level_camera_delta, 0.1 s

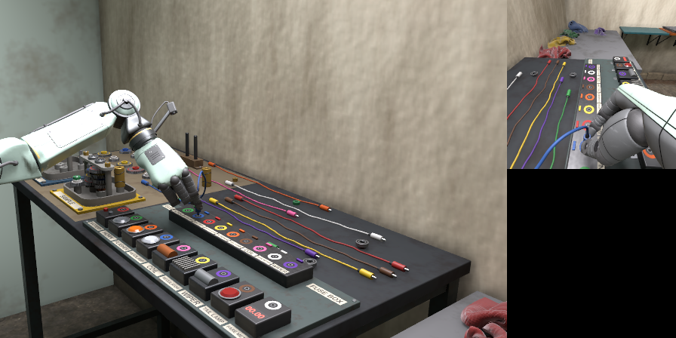R -126 400 1155, 44 85 29, 40 10 -91, 0, tips 19 46 149, 21 72 151, 8 54 79, -13 51 70. Base. Camera 476, 1 27 96, 100 -2 0

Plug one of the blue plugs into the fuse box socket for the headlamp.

R501505500499499500500t501509498i501491498m500500498r500501499 B500500500
